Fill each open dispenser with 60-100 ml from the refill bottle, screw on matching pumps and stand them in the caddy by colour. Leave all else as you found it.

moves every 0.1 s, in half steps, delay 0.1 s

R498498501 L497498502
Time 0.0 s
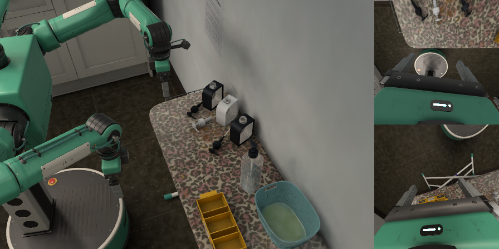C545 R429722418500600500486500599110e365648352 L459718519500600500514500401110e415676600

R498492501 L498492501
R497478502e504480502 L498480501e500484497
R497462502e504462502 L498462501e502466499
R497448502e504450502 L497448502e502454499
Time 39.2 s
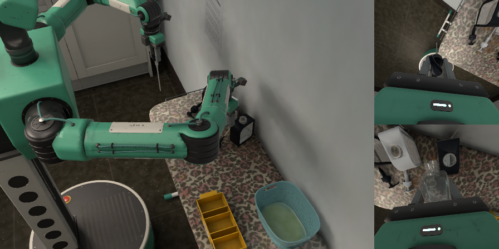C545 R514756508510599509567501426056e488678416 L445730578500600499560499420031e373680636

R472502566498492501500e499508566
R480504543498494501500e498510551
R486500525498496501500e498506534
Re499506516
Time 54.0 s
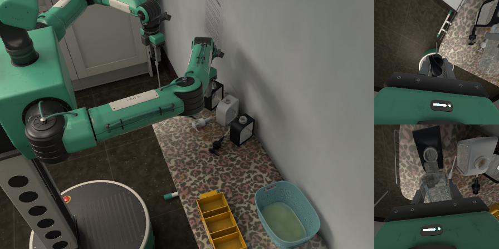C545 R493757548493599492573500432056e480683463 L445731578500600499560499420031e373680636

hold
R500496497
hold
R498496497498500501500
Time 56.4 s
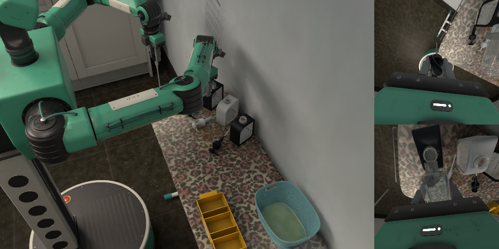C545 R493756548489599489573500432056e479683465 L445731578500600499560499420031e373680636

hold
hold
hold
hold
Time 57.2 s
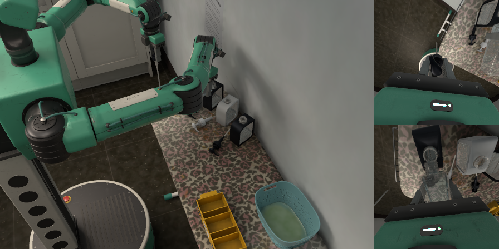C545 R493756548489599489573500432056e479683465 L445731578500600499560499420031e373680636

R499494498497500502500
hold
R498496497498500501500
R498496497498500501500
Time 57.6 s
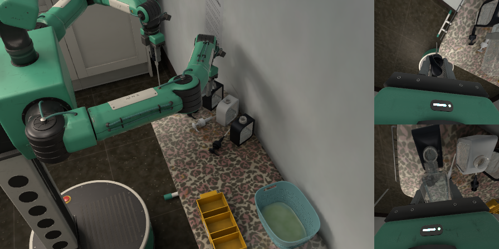C545 R493755548488598487573500432056e478683466 L445731578500600499560499420031e373680636

R499496498498500501500
hold
R499500498505500496500
R499504496511500492500
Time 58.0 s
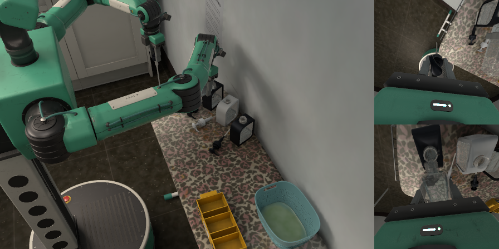C545 R493755548487598486573500432056e478683466 L445731578500600499560499420031e373680636

R499504496513500488500
R500502497513500488500e510492477
R499500498510500493500
R499498498
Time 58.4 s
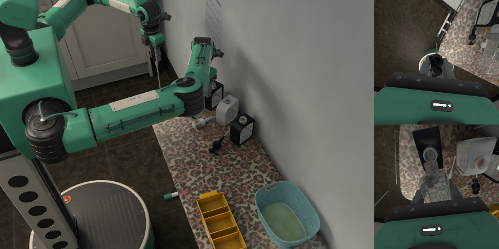C545 R493756548495600494573500432056e480682461 L445730578500600499560499420031e373680636

hold
hold
hold
hold
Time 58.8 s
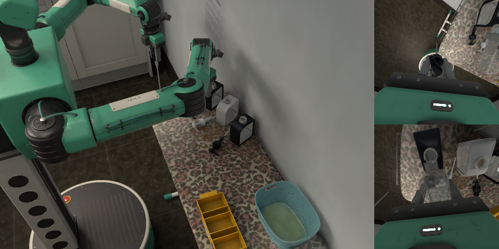C545 R493757548496600496573501432056e481682460 L445731578500600499560499420031e373680636

hold
hold
hold
hold
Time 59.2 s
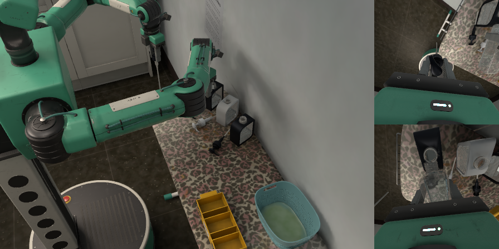C545 R493757548496600496573501432056e481682460 L445731578500600499560499420031e373680636

hold
hold
hold
hold
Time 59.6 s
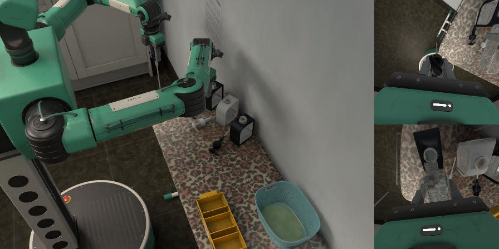C545 R493757548496600496573501432056e481682460 L445731578500600499560499420031e373680636

hold
hold
hold
hold
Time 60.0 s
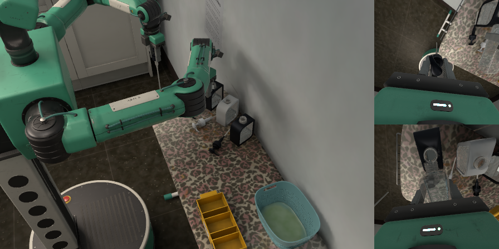C545 R493757548496600496573501432056e481682460 L445731578500600499560499420031e373680636

hold
hold
hold
hold
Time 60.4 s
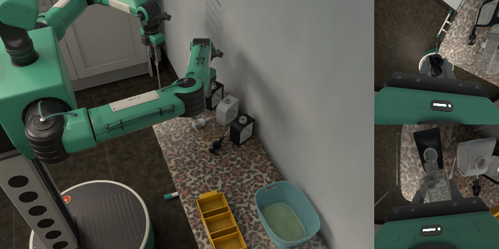C545 R493757548496600496573501432056e481682460 L445731578500600499560499420031e373680636

R500490490510500490500 L501490492502484499500
R503484480520502480500 L506480485502462499500
R506474471530502470500 L512466476501432502500
R506470468535502466500 L518456471501408502500
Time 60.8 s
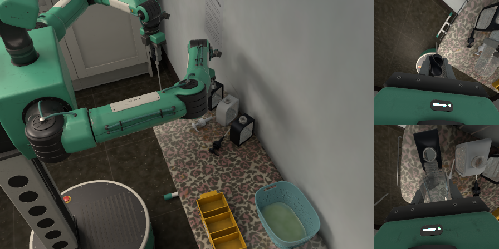C545 R494755546506600505572499431056e484678450 L446728576500600500574499433031e376679635

R504468469538500464500e518468414 L520450467500398500500e539474486
R504468469538500464500 L520448467500394500500
R503468468538500464500 L519448468500390500500
R503470468538500464500 L520448467500390500500
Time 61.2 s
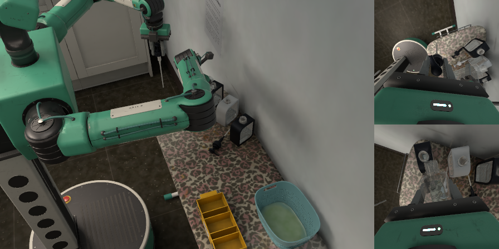C545 R496748540532589532571499430056e488673432 L451718570500600500600500501031e384673632

R505474466538500464500 L522448466500392500500
R503476468538500464500 L522448466500392500500
R503478468538500464500 L520450467500390500500e536464478
R503478468540500463500 L520448467502390499500e536460475
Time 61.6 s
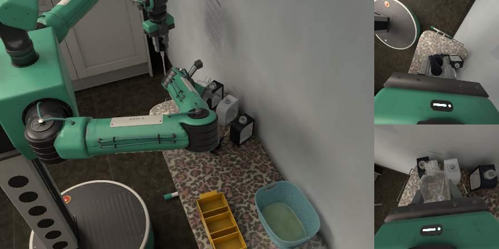C545 R497743533554566553570499429056e488681416 L456708564500600499570500572031e392667628

R502480466538500461500 L520448467502390499500e535460474
R501482464538500461500 L520450467500392500500e532462473
R501484464538500461500 L520448467500390500500e530458473
R501486464538498461500 L520448467500390500500e530452467
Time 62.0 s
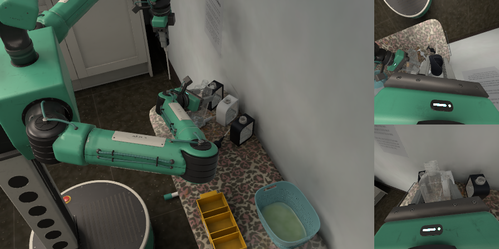C545 R498740526567537565570500428056e486693406 L460698558500600500507500600031e397660624

R498488467534498465500 L520448467500390500500
R497488472527500472500 L522450469500392500500
R498492484515500484500 L520450470500392500500
L520450467500390500500
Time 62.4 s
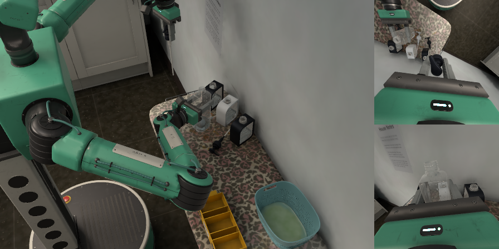C545 R499738519572502570570499428056e480708396 L466686551500600500427500569031e403648616

L524450462500390500500
L531452454502396499500
L533462450502416499500
L536474445500436500500
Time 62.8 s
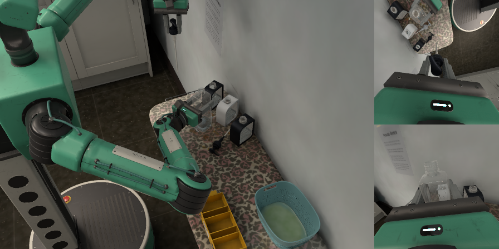C545 R499738519571500570570499429056e480708395 L471678544500600500400500507031e408640609

L544484435500454500500
L552492423500468500500e546464418
L558498414499482498500e546460405
L558502417
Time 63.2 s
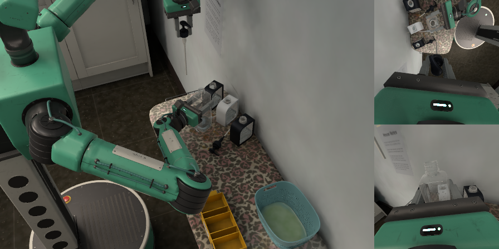C545 R499738519572500570570499428056e480708395 L481674531499600501404499470031e416633595

L545504434
L530506457
L512502483
L500498497
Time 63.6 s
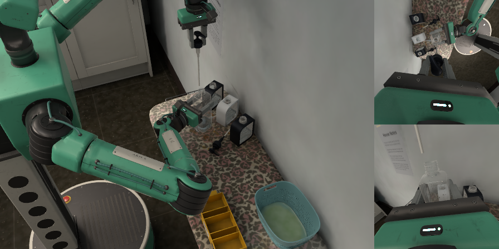C545 R499738518571500570570499429056e480708395 L491675517500600500405500468031e424631580

hold
hold
L497498500500498500500
hold
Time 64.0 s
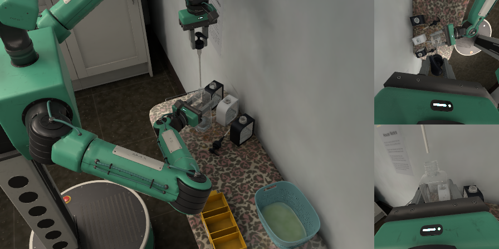C545 R499738518571500570570499429056e480708395 L492675516500600500405500468031e425631579

hold
L497498502
hold
L495500504
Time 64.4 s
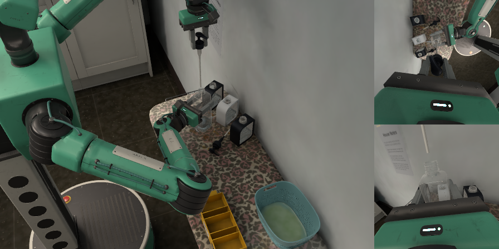C545 R499738518571500570570499429056e480708395 L492675516500600500406500467031e425631579

L496500505
hold
hold
hold
